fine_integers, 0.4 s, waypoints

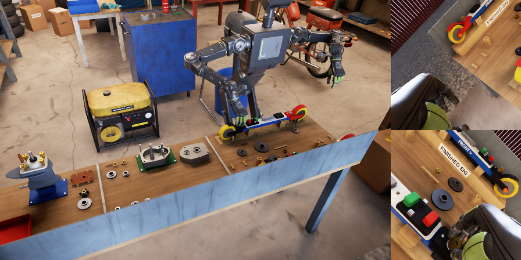R 416 -359 104, 0 0 -100, 98 22 0, 11, tips 7 35 123, 22 59 125, 3 63 126, -13 55 122, -28 57 109. L 402 288 223, 0 -1 -100, -96 27 0, 23, tips 15 -21 125, 15 -73 126, 6 -43 74, -10 -40 66, -21 -39 59. Base. Camera 1494 -1088 1089, -71 29 -64, 37 93 1
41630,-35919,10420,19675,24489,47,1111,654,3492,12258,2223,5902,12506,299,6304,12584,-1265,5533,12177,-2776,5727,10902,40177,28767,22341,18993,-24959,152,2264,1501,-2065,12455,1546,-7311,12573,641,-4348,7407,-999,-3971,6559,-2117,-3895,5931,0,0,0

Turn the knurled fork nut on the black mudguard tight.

41636,-36021,10437,18410,25531,52,0,2514,6941,10490,1968,3944,11639,498,4791,11951,-1267,5601,12178,-2770,5724,10903,40181,28683,22376,18999,-24963,140,2241,1510,-2094,12463,1494,-7301,12569,640,-4350,7419,-1004,-3978,6577,-2087,-3902,5887,-3,-10,-4
